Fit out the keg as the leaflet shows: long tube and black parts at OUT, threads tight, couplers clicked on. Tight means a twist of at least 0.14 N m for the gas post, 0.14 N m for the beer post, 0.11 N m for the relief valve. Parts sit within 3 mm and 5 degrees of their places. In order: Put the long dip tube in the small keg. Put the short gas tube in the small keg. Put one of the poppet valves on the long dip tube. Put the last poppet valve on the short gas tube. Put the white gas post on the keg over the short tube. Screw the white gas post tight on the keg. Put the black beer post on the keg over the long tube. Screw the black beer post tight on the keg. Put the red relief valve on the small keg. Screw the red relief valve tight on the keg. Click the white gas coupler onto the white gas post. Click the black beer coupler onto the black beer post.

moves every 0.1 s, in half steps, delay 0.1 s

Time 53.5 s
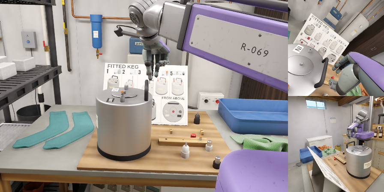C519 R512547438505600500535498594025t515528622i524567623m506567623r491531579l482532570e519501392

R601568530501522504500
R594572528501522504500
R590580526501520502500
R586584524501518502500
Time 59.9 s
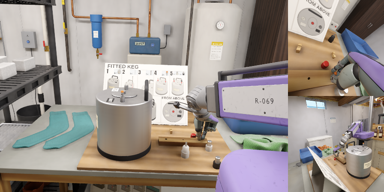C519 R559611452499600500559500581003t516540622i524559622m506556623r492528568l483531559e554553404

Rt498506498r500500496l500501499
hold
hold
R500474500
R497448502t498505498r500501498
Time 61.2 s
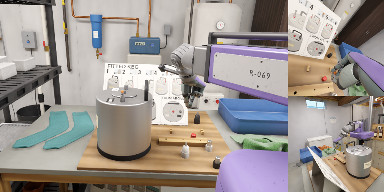C519 R540572457501600501555499583000t514542621i524560622m506553622r492529566l483531559e539522408

R425410515502490499500
R422414515502490499500
R416418514502490499500
R411424513502490499500
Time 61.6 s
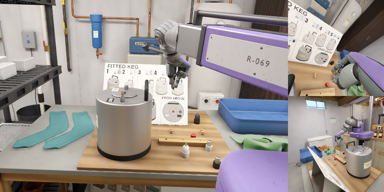C519 R525555460502600502550497587000t515542622i524560622m506552622r492529566l484531558e526508411

R404434511503490500500
R398446510503490500500
R391462507503492500500
R389482504502492499500
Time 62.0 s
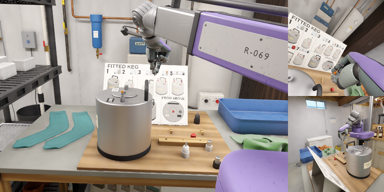C519 R504544462503600504544495590000t515542622i524560622m506552622r492529566l484531558e509499414

R393512499502492499500
R402536494503492500500
R430552492501494502500
R460548492501496502500
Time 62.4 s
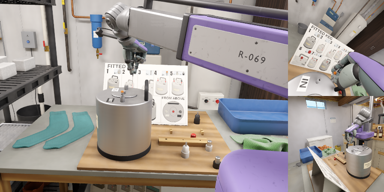C519 R485550462503600505540494592000t515542622i524560622m506552622r492529566l484531558e493504414

R484532495
Rt501503499m500501500r499500499l500500502
Rt501502499i499497499r499500500l500500503
Rr499500501
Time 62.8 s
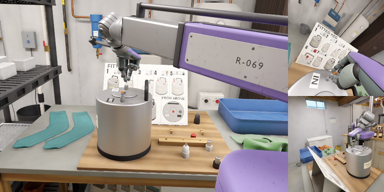C519 R482554461503600506539494592000t515541622i523560622m506553622r492529566l483531559e491507413

Rl501500503
R503498498500500503500m500501501
R503498498499500506500
R505498496499500508500r500501500l500500502
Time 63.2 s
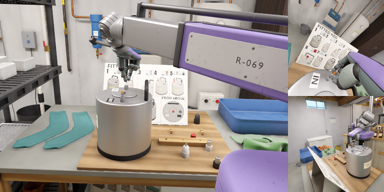C519 R482554461501600505539495592000t515541621i523560622m506553622r492529568l483531560e492507413

R504500495497500510500
R504500495
R503498498498500504500r500500499
hold
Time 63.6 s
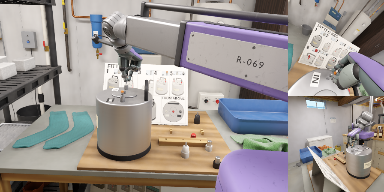C519 R483554461497600504539498592000t515541621i523560622m506553622r492530569l483531561e494507413

hold
hold
R500500497501500494500
R499504498501500492500
R499504498500500493500
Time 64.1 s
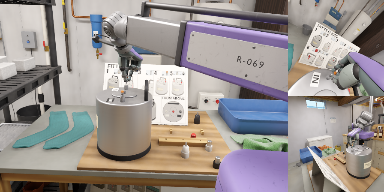C519 R483554461499600504539497592000t515541621i523560622m506553622r492530569l483531561e493507413

R500504500
R502508499
R502514499
R503510498
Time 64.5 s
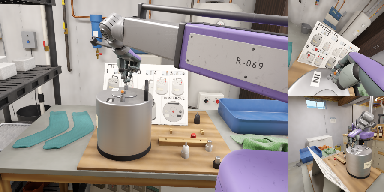C519 R482556461501600503539497592000t515541621i523560622m506553622r492530569l483531561e492509413

hold
R502498499
hold
hold
Rt500501500i500498500
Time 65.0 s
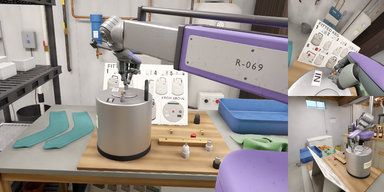C519 R482557461501600503539497592000t515541621i523560622m506553622r492530569l483531561e492510413

Rt499500500i499500500m499500500r500500499l499500500
Rt500499500i500501500m500501500r500500499l499500500
Rr500500501l501500500
Rt500499500i500502500m501502500r500500501l501500500
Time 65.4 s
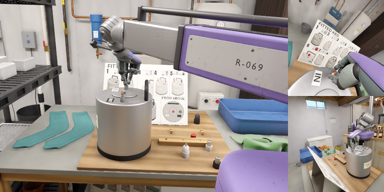C519 R482557461501600503539497592003t514540622i523562623m506554622r492530569l482531561e492510413

R502494499t500498500i500503500m500502500
R503476498t500495500i500505499m500506500l500500501
R506456498t500489500i500509500m500512501r500501503l500500504
R525438494500506500500t501487500i500512500m500514501r500500505l500501506
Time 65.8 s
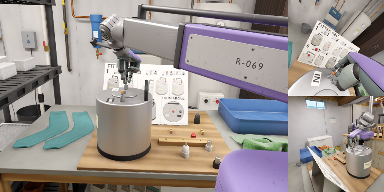C519 R482553461501600503539497592015t514535622i523567623m506561622r492530571l482530563e492506413

R547434490500512500500t501487500i500512500m500512500r499500505l500501506
R578444485500518500500i500507500m500507500r499501504l500502505
R598466481498520501500i500502500r500501503l500501502
R610492477498522501500i500499500l500501502
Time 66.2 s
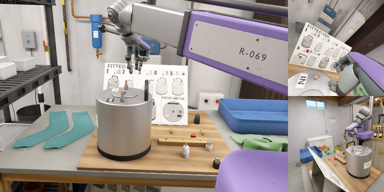C519 R495543458500600503549497587038t515523622i523579623m506573623r491531577l482532569e501498411

R611512476499524498500i500498500r500500501
R608530476499526498500i500497500l500500502
R604542476499528498500i500497500
R600552477498530501500i500497500
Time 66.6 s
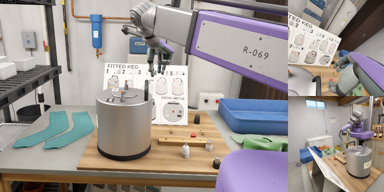C519 R516548454500600502563498578037t515522622i523575623m506573623r491531578l481532570e516502408

R598560478497530500500
R594566479499532498500
R588570478499532498500
R585574478500530500500
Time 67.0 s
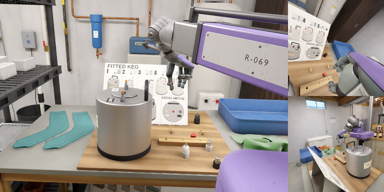C519 R535561450501600501578499563037t515522622i523574623m506573623r491531578l481532571e528513407

R581576478498528501500
R579580480498528501500
R574582483499526498500
R571588483499524498500
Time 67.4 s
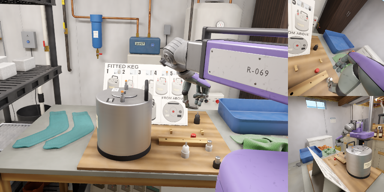C519 R550577446500600501588500547037t515522622i523574623m506573623r491531578l481532571e539526406

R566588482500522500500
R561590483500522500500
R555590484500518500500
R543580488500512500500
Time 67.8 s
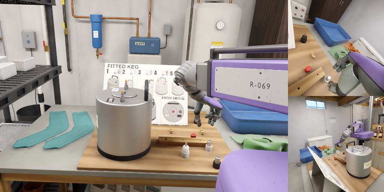C519 R562596443500600501594500534037t515522622i523574623m506573623r491531578l481532571e547540406

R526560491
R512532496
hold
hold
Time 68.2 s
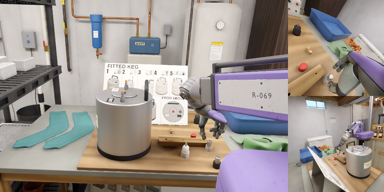C519 R565604442500600501595500532037t515522622i523574623m506573623r491531578l481532571e549547406

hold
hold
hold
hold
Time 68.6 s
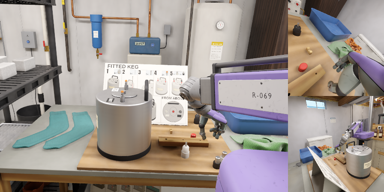C519 R565604442500600501595500532037t515522622i523574623m506573623r491531578l481532571e549547406

R506476491498510501500
R510452480498520501500
R519446461500532500500
R526460444499538498500
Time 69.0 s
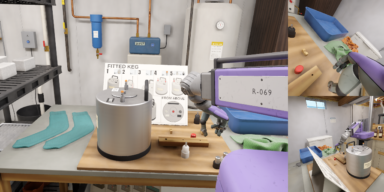C519 R567597438500600500598500520037t515522622i523574623m506573623r491531578l481532571e550541406

R531492433499542498500
R529522434497540500500
R524544451498534501500
R516550468498526501500
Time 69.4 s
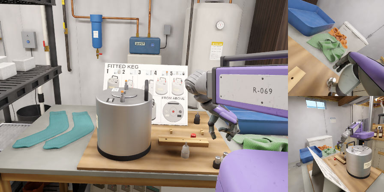C519 R572599426500600500600500494037t515522622i523574623m506573623r491531578l481532571e553543401

R508534484500516500500
R504514492
hold
hold
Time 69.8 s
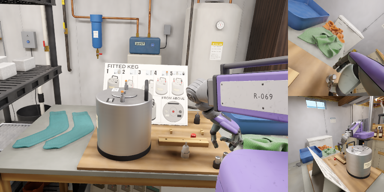C519 R573604424500600500599500487037t515522622i523574623m506573623r491531578l481532571e553547401

hold
R505490494500506500500
R508486487500512500500
R510494483498514501500
R509508486499514498500
R506510491
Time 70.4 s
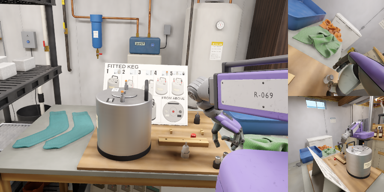C519 R574603422500600500598500480037t515522622i523574623m506573623r491531578l481532571e554546401

R502504496500504500500
R502500499
hold
hold
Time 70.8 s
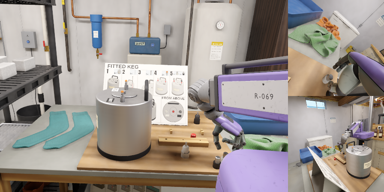C519 R574604421500600500597500477037t515522622i523574623m506573623r491531578l481532571e555547401

hold
R502514499
R502528499
R500538497
R502540499
